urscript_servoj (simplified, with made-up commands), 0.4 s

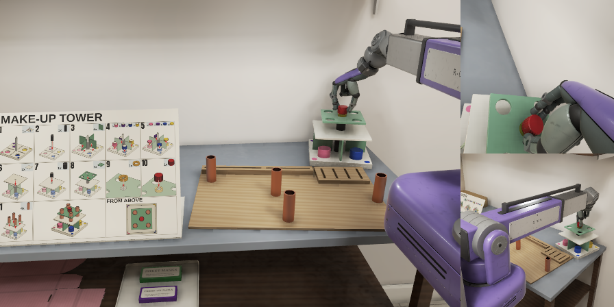R joints 7 88 178 26 -62 -49, 785 -5 172, 0 -1 -100, 82 57 -1, 30, tips 15 25 122, 23 70 123, 6 70 122, -8 30 74, -17 31 65. Torso joints 695. Base. Camera -376 524 538, 91 -13 -39, -14 -99 -1
servoj([0.1200, 1.5395, 0.178, 0.4592, -1.0783, -0.8568])
rq_move(172)
set_thumb([0.015, 0.025, 0.122])
set_index([0.023, 0.070, 0.123])
set_middle([0.006, 0.070, 0.122])
set_ring([-0.008, 0.030, 0.074])
set_little([-0.017, 0.031, 0.065])
set_torso([0.695])
set_base([0.000, 0.000, 0.0000])

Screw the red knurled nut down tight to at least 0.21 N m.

servoj([0.1605, 1.5420, 0.253, 0.6465, -1.5024, -1.5269])
rq_move(198)
set_thumb([0.015, 0.027, 0.122])
set_index([0.023, 0.062, 0.123])
set_middle([0.006, 0.066, 0.122])
set_ring([-0.009, 0.031, 0.077])
set_little([-0.017, 0.032, 0.071])
set_base([0.000, 0.000, -0.0001])
